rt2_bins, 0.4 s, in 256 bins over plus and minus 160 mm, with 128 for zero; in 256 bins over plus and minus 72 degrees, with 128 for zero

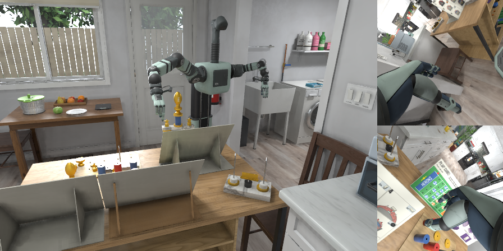R 460 -683 1116, 1 -1 -100, 95 -30 1, 32, tips 13 9 105, 13 70 105, 5 37 63, -8 34 56. L 217 400 1048, 1 1 -100, -77 64 0, 81, tips 13 10 103, 18 -89 104, 3 -90 105, -11 -90 102. Base. Camera 1523 -1237 1507, -78 53 -34, 56 83 1

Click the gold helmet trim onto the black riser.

0 128 128 128 128 128 128 153 128 128 128 128 128 128 128 128 128 128 128 128 128 128 128 128 128 128 0 128 128 128 128 128 128 128 128 128 128 128 128 103 34 128
